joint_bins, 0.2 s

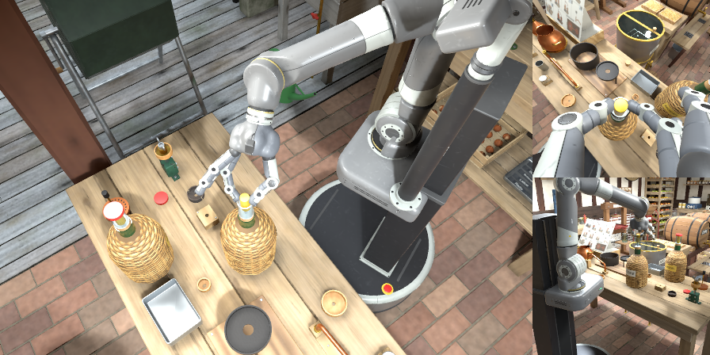R joints -4 -5 44 115 34 66 -17, 251 485 369, -22 66 -72, 94 35 3, 19, tips 0 -23 176, 30 101 173, 0 19 178, -30 101 174. Torso joints 642. Base. Camera -60 836 1249, 29 -41 -86, -82 -57 0

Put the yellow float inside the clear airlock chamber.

128 128 128 128 128 128 128 31 128 124 129 128 128 128 128 134 129 128 128 128 128 128 128 128
